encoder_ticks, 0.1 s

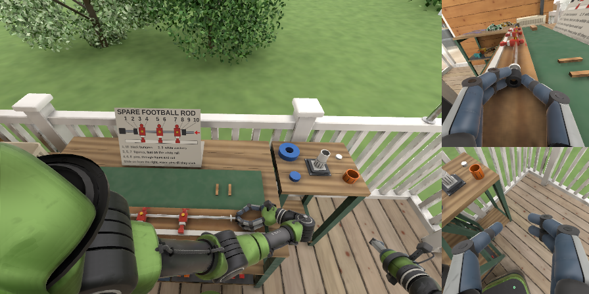R joints 27 -11 132 46 -85 75, 500 -330 185, 68 -22 -70, -31 -95 0, 42, tips 0 -30 145, 12 29 147, -12 29 146. L joints -38 26 47 -65 -108 -157, 440 130 52, -48 85 -20, 87 44 -22, 18, tips 0 17 145, 12 -15 146, -12 -20 147. Torso joints 630. Base. Head 29 47. Camera 102 37 837, 60 33 -73, 48 -88 0
2359,1922,3553,2577,1082,2898,42,0,-30,145,12,29,147,-12,29,146,1621,2339,2583,1314,817,266,18,0,17,145,12,-15,146,-12,-20,147,630,0,0,2048,2372,2582

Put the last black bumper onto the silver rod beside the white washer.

2359,1922,3553,2577,1082,2899,43,0,-30,145,12,29,146,-12,29,146,1625,2322,2611,1308,816,253,3,0,6,141,12,-9,144,-12,-7,143,630,0,0,2048,2372,2582
